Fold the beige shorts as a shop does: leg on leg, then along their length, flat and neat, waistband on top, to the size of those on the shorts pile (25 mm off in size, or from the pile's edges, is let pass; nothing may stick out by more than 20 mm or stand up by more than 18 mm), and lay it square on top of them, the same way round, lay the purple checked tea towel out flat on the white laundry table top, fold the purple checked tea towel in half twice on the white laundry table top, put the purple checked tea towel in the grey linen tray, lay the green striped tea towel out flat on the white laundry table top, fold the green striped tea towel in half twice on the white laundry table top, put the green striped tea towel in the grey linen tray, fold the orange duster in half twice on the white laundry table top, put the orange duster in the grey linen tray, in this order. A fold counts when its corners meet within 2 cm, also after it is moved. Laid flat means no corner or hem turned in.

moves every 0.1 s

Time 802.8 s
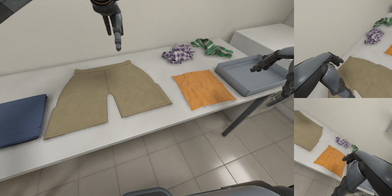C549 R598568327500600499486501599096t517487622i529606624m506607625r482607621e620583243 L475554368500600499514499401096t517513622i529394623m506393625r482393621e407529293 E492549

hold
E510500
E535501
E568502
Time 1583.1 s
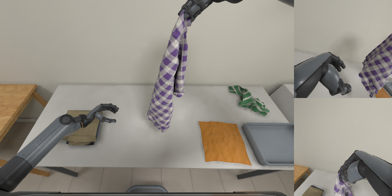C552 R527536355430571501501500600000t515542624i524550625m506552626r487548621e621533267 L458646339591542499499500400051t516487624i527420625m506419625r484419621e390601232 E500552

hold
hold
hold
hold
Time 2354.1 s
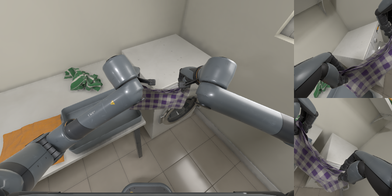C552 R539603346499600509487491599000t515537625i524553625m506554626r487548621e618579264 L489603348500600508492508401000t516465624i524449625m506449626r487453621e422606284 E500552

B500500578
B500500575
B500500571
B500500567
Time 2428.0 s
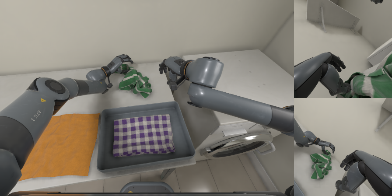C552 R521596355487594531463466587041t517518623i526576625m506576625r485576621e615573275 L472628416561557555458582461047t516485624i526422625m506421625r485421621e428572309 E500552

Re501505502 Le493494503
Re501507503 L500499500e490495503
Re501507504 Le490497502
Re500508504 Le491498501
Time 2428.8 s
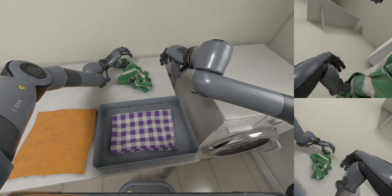C552 R521584355487594531463466587041t517518623i526576625m506576625r485576621e615567277 L472616416560557556458582461047t516485624i526422625m506421625r485421621e421559310 E500552

R500500500
hold
hold
hold
hold
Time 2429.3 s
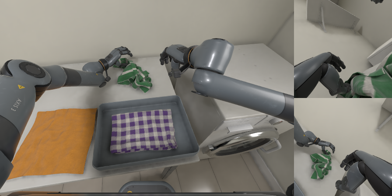C552 R521584355487594531463466587041t517518623i526576625m506576625r485576621e615567278 L472616416560557555458582461047t516485624i526422625m506421625r485421621e421559310 E500552

L502500501
L503500502
L505500503
L506500504
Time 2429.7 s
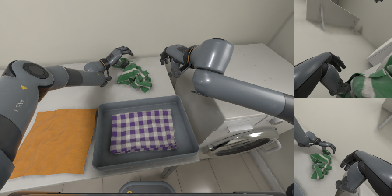C552 R521584355487594531463466587041t517518623i526576625m506576625r485576621e615567278 L474616417561557555458582461047t516485624i526422625m506421625r485421621e423560311 E500552

L507500504
L508499504
L509499503
L508499502
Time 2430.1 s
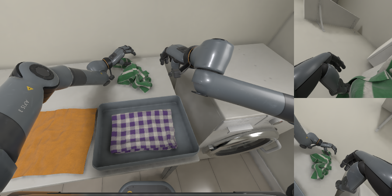C552 R521584355487594531463466587041t517518623i526576625m506576625r485576621e615567278 L478615419560557555458582461047t516485624i526422625m506421625r485421621e425561311 E500552

L507499501
L506498501501499500500
L505495499501499499500
L503493497501500499500
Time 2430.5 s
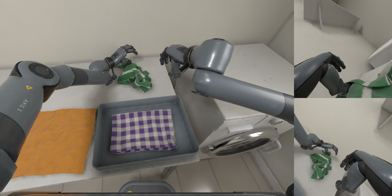C552 R521584355487594531463466587041t517518623i526576625m506576625r485576621e615567278 L480614419560556556459583462047t516485624i526422625m506421625r485421621e426561311 E500552

L502492495502500499500
L503492494502500498500
L503493494
L503495494
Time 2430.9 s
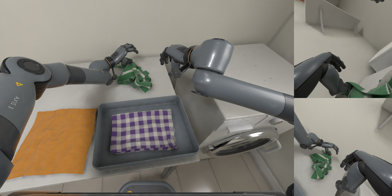C552 R521584355487594531463466587041t517518623i526576625m506576625r485576621e615567278 L481611416561554558461584463047t516485624i526422625m506421625r485421621e423557311 E500552

L502496494
L503497494501501499500e499493500
L502498495e499496500
Le499499500
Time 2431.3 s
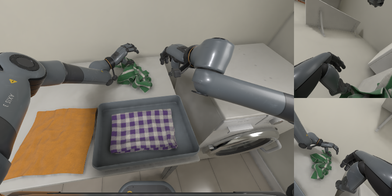C552 R521583355487594531463466587041t517518623i526576625m506576625r485576621e615567278 L482609414562553558461585464047t516485624i526422625m506421625r485421621e421554311 E500552

L500499499
hold
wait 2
L501501499
L501502497
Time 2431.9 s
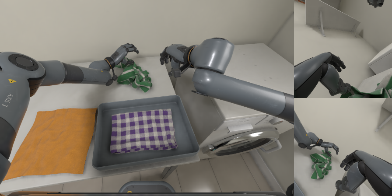C552 R521583355487594531463466587041t517518623i526576625m506576625r485576621e615567278 L482609414562553558461585464047t516485624i526422625m506421625r485421621e421554311 E500552

L501503496499500501500
L501504495498500502500
L502504495498500502500
L502504494498500502500
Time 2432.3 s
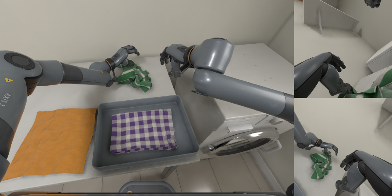C552 R521583355487594531463466587041t517518623i526576625m506576625r485576621e615567278 L483611412561555557459583463047t516485624i526422625m506421625r485421621e420553310 E500552

L502504494498500502500
L503504494498500502500
L503504495498500502500
L503504495
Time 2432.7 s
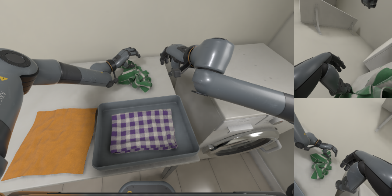C552 R521583355487594531463466587041t517518623i526576625m506576625r485576621e615567278 L484613409559559555457581460047t516485624i526422625m506421625r485421621e418551310 E500552

L503503494499500501500
L503503494499500501500
L503502495499500501500
L503502495499500501500
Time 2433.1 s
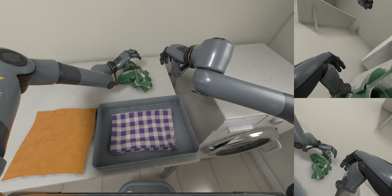C552 R521583355487594531463466587041t517518623i526576625m506576625r485576621e615567278 L485615407558561554456579459047t516485624i526422625m506421625r485421621e417550310 E500552

L502502497
L501502498
L501501498
hold
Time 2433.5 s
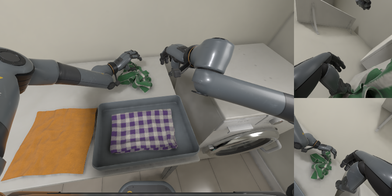C552 R521583355487594531463466587041t517518623i526576625m506576625r485576621e615567278 L486615405558561554455579458047t516485624i526422625m506421625r485421621e417550309 E500552

L500499500
hold
hold
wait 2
L499499501
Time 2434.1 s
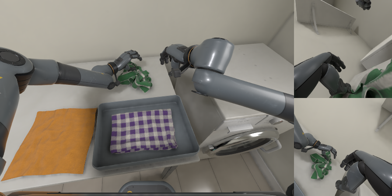C552 R521583355487594531463466587041t517518623i526576625m506576625r485576621e615567278 L486615405558561554455579458047t516485624i526422625m506421625r485421621e417550309 E500552

L498497503
L497496505501500499500
L496495506
L496495506501500499500
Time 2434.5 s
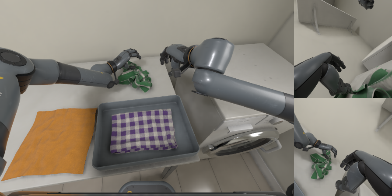C552 R521583355487594531463466587041t517518623i526576625m506576625r485576621e615567278 L485614408559560554456580459047t516485624i526422625m506421625r485421621e417550309 E500552

L496494507501500499500
L497495507501500499500e504502502
L496496507502500499500e505502502
L496496507502500498500e505504502
